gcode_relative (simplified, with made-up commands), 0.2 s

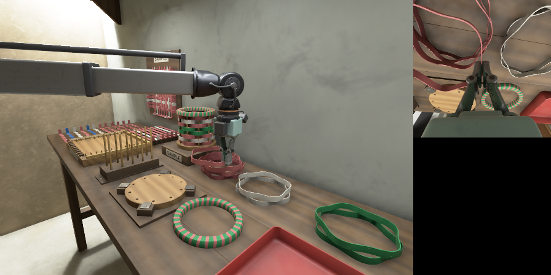R 825 -479 75, 0 0 -100, 20 -98 0, 1. Base. Camera 364 -893 327, 65 71 -28, 74 -67 0

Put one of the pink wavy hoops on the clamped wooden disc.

G91 G1 X-44.4 Y2.6 Z-2.4 A0.0 B-0.1 C6.1 S0.0
